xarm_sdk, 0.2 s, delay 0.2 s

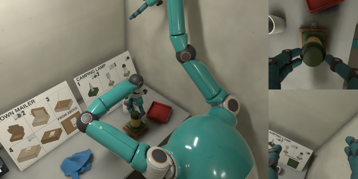R 635 -134 1421, 79 15 -60, 41 -85 33, 126, tips 0 -75 146, 12 74 147, -12 74 147. L 418 58 946, 0 0 -100, -100 -6 0, 46, tips 0 32 145, 12 -31 147, -12 -31 146. Camera -176 568 1864, 56 -47 -69, -64 -77 0
right.set_servo_cartesian([635.4, -133.9, 1421.0, 151.0, -46.6, 47.9])
right.set_gripper_position(850)
right.move_thumb(0.0, -74.9, 145.6)
right.move_index(11.5, 73.7, 146.7)
right.move_middle(-11.5, 73.7, 146.7)
left.set_servo_cartesian([418.1, 57.6, 945.8, -180.0, -0.2, -86.4])
left.set_gripper_position(311)
left.move_thumb(0.0, 32.3, 144.9)
left.move_index(11.5, -31.1, 146.6)
left.move_middle(-11.5, -30.9, 146.2)

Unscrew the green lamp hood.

right.set_servo_cartesian([635.4, -133.8, 1420.8, 151.0, -46.6, 47.9])
right.move_index(11.5, 73.6, 146.8)
right.move_middle(-11.5, 73.6, 146.8)
left.set_servo_cartesian([418.8, 58.2, 944.8, -180.0, -0.2, -136.4])
left.set_gripper_position(251)
left.move_thumb(0.0, 25.1, 143.9)
left.move_index(11.5, -25.1, 145.6)
left.move_middle(-11.5, -25.9, 145.2)
